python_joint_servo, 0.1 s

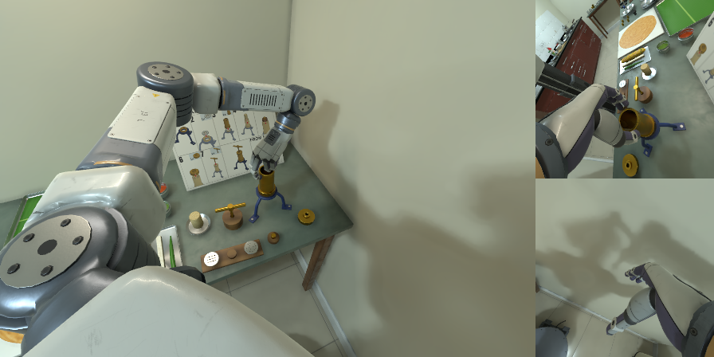R joints 10 138 49 139 -55 85 -83, 290 -200 516, 0 0 -100, 87 -50 0, 96, tips 15 -12 123, 21 106 124, 4 106 125, -13 107 122, -28 104 102. L joints 91 47 -107 76 107 -109 -160, 495 364 193, 0 0 -100, 99 -14 0, 53, tips 20 -12 125, 23 -80 125, 5 -80 126, -10 -42 58, -22 -41 52. Torso joints 776. Base. Head 39 47. Camera 112 50 687, 53 42 -74, 62 -78 0
right.servo_j([0.174, 2.408, 0.864, 2.419, -0.954, 1.475, -1.454])
right.gripper.move(0.096)
right.move_thumb(0.015, -0.012, 0.123)
right.move_index(0.021, 0.106, 0.124)
right.move_middle(0.004, 0.106, 0.125)
right.move_ring(-0.013, 0.107, 0.122)
right.move_little(-0.028, 0.104, 0.102)
left.servo_j([1.585, 0.827, -1.867, 1.330, 1.870, -1.900, -2.791])
left.gripper.move(0.053)
left.move_thumb(0.020, -0.012, 0.125)
left.move_index(0.023, -0.080, 0.125)
left.move_middle(0.005, -0.080, 0.126)
left.move_ring(-0.010, -0.042, 0.058)
left.move_little(-0.022, -0.041, 0.052)
torso.move(0.776)
base.move(0.000, 0.000, 0.000)
head.move(0.675, 0.827)

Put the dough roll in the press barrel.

right.servo_j([0.176, 2.410, 0.867, 2.414, -0.949, 1.479, -1.457])
left.servo_j([1.649, 0.881, -1.887, 1.393, 1.911, -1.923, -2.747])
left.gripper.move(0.052)
left.move_thumb(0.016, -0.013, 0.125)
left.move_middle(0.006, -0.080, 0.126)
left.move_ring(-0.010, -0.041, 0.064)
left.move_little(-0.021, -0.040, 0.057)
torso.move(0.774)
